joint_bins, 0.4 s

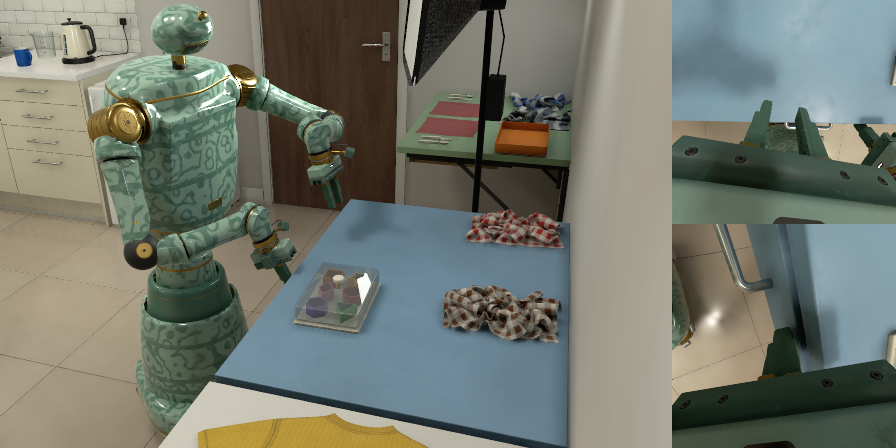R joints 30 20 -57 105 44 -96 -15, 434 -48 738, 37 17 -91, 90 20 40, 0. L joints 64 37 -64 120 98 -130 117, 460 160 905, 26 5 -96, 2 -100 -5, 30. Torso joints 302. Base. Camera 1338 -1298 1638, -47 77 -43, 86 51 -2

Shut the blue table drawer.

129 127 128 127 128 126 129 0 128 128 128 128 128 128 128 70 128 128 128 128
